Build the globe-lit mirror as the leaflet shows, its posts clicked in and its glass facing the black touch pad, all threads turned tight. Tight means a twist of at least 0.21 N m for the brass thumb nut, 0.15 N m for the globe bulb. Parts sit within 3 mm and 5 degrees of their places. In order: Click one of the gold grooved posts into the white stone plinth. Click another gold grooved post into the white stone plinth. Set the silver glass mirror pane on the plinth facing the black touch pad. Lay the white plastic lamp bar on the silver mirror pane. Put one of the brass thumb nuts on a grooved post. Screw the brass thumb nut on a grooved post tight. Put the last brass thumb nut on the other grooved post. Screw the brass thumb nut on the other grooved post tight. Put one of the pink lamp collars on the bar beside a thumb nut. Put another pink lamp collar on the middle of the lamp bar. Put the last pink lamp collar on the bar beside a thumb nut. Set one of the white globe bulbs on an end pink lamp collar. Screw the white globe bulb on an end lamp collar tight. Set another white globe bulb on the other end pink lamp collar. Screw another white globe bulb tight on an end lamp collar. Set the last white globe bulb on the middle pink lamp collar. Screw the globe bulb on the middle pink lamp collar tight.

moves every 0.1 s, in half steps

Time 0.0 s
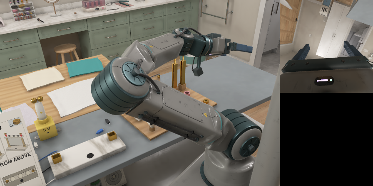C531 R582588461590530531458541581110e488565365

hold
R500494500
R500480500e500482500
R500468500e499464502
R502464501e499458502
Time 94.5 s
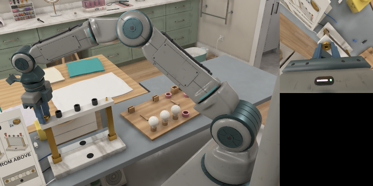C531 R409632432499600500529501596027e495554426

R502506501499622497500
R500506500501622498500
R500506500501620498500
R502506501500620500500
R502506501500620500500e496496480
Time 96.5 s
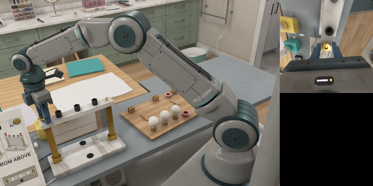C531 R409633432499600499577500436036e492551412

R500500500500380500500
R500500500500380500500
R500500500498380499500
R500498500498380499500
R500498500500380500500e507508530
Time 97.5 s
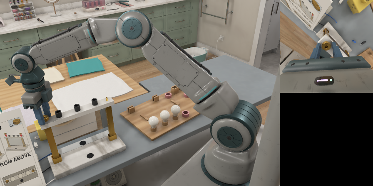C531 R409632432499600500504500600036e495555426

R500500500498382499500
R500500500498380499500e505518531
R500498500500380500500
R500498500500380500500
R498500499500380500500
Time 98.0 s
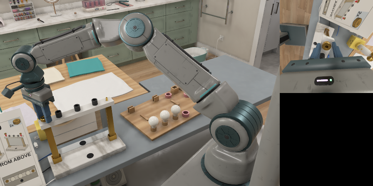C531 R409632432499600500412499548036e496558433

R500500500500380500500
R500500500500380500500e505520527
R500498500500380500500
R500500500500380500500
R500500500500396500487
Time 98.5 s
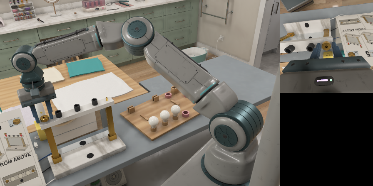C531 R409632432499600500418499443036e497563439

R501500498500480500500
R500500500500568500500e502492492
R500500500500612500500
R502502501500620500500
R502504501500622500496
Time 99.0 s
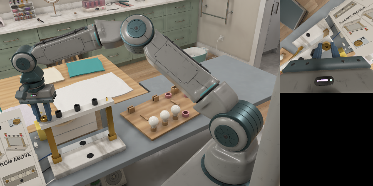C531 R409632432499600500400499509026e496561436

R502506501500622500500
R500506500500620500500
R500506500501620498500e496490480
R502506501501620498500
R502506501500620500500
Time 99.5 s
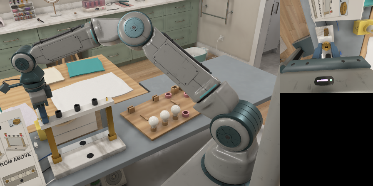C531 R409632432499600500465500594026e496557430

R502506501500620500500
R502506501501620498500
R500506500501622498500
R500506500501622498500
R502506501500620500500e495494479
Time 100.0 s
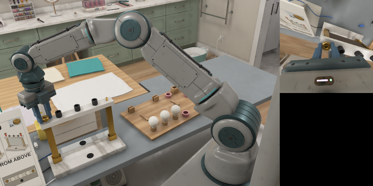C531 R409632432499600500569501572026e494553423

R502506501500620500500
R502506501501620498500
R500506500501620498500
R500506500501620498500
R502506501500620500500
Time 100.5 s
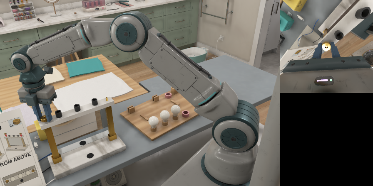C531 R409632432499600499595501470026e493552416

R502506501500620500500
R502506501501622498500e493498479
R500506500501622498500
R500506500501612498500
R500506500500570500500
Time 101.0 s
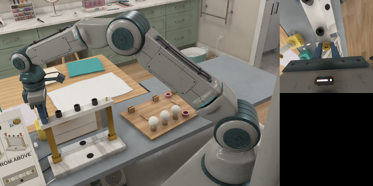C531 R409632432499600499521499402026e491551409

R502506501500526500500
hold
hold
R500500500500500500500
hold
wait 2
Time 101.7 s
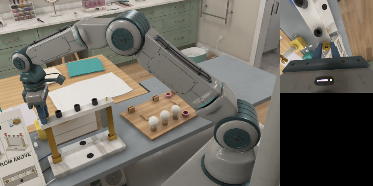C531 R409632432498600499516499401026e491551409

R500502500501452498510
R500504500501406498509
R500504500500390500500
R502500501499390502500
R500498500500388500500
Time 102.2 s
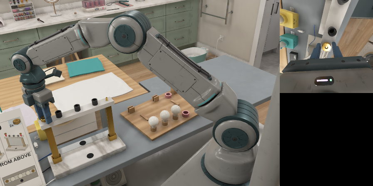C531 R409633432499600499585501447035e492551413

R500500500500388500500
R500500500498388499500
R500498500498390499500
R500498500500390500500e507506530
R500500500500388500500
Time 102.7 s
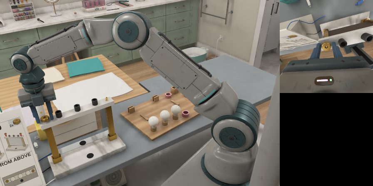C531 R409633432499600500589501546035e493552419

R502500501500388500500
R500500500498390499500
R501500498498390499500
R500500500500390500500
R500498500500388500500
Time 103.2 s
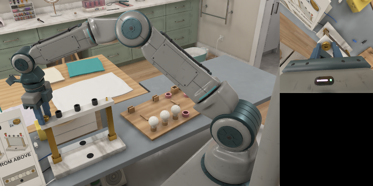C531 R409633432499600500507500600035e495554426

R500498500500388500500
R500500500500390500500e506514529
R500500500500390500500
R500500500500388500500
R500498500500404500487
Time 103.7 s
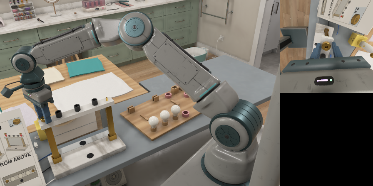C531 R409632432499600500418499558035e496558432

R500500500500480500500
R500500500500564500500
R501502498500604500500
R500502500500612500500
R502504501500612500500e496492480
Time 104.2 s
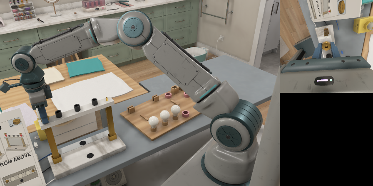C531 R409632432499600500469500595027e496556429

R502506501500612500500
R502506501500610500500
R499506502501610498500
R499506502501612498500
R502506501500612500500
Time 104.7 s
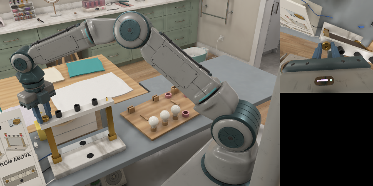C531 R409632432499600500566501575027e494554423

R502506501500610500500
R502506501501610498500e494496481
R500506500501612498500
R502506501501612498500
R502506501500612500500
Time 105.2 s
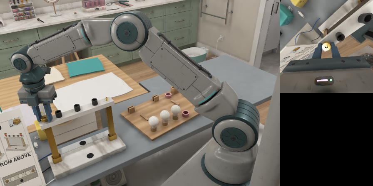C531 R409632432499600499598501482027e493552417

R502506501501610498500
R502506501501610498500
R502506501501612498500
R500506500500612500500
R500506500500604500500e495500482
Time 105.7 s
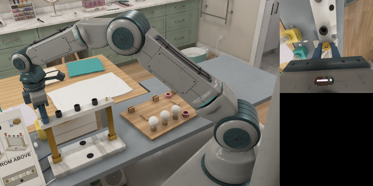C531 R409632432499600499536499407027e491551410

R502506501501566498500
hold
hold
hold
R500500500500500500500
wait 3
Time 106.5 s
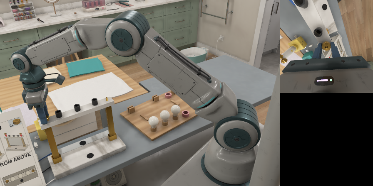C531 R409633432499600499516499401027e491551408

R500502500500450500510
R502504501500402500509
R502504501500384500500
R500500500500382500500
R500498500500382500500
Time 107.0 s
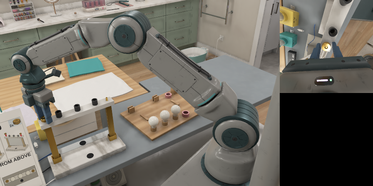C531 R409633432499600500587500451036e492551413

R500498500500382500500
R500500500498384499500
R500500500498384499500
R500498500500382500500e506508532
R500498500500382500500
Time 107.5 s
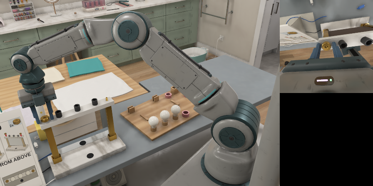C531 R409633432499600500584501555036e494553420

R500498500500384500500
R500500500498384499500
R500498500500382500500
R500498500500390500484
R501500498500430500500
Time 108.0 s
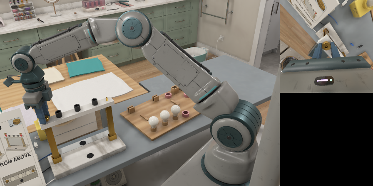C531 R409632432499600500497500600026e495555426

hold
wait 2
R500502500
R500506500
R500516500
R500524500
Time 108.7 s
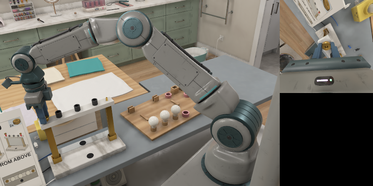C531 R409632432498600500492500600027e495555427

R502526501
R502524501499500497504
hold
hold
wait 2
R500518500500536500500
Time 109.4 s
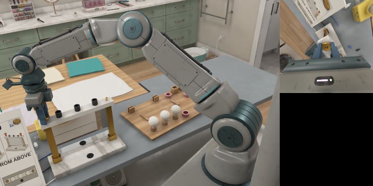C531 R409633432499600500492500600026e495555427

R500518500500570500500
R497502501500496500500
hold
hold
hold
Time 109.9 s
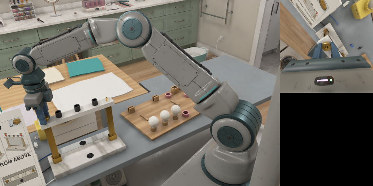C531 R409633432499600500500500600026e495555426

hold
R500502500500512500500
R500500500500524500500
R500500500500528500500
R499500502500526500500
